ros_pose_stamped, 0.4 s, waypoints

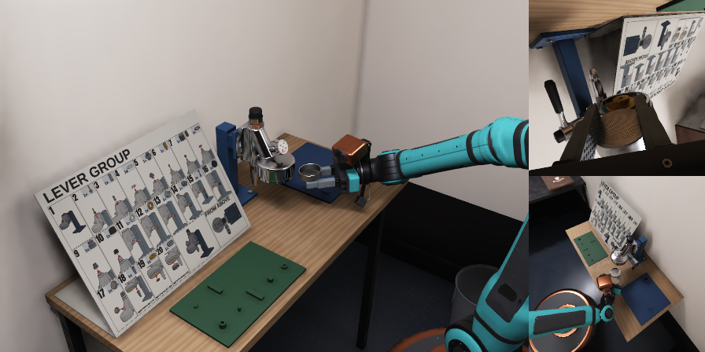R 539 176 117, 45 89 -9, -89 45 0, 39. Base. Camera -399 919 906, 70 -45 -55, -55 -84 -1
pose: {position: {x: 0.5389, y: 0.1756, z: 0.1175}, orientation: {x: -0.385, y: 0.629, z: 0.353, w: 0.576}}
gripper: {position: 0.0388}
base: {forward: 0.0000, left: 0.0000, turn_left: 0.000}

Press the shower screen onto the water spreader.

pose: {position: {x: 0.5642, y: 0.2260, z: 0.1063}, orientation: {x: -0.387, y: 0.630, z: 0.352, w: 0.574}}
base: {forward: 0.0001, left: 0.0001, turn_left: 0.000}
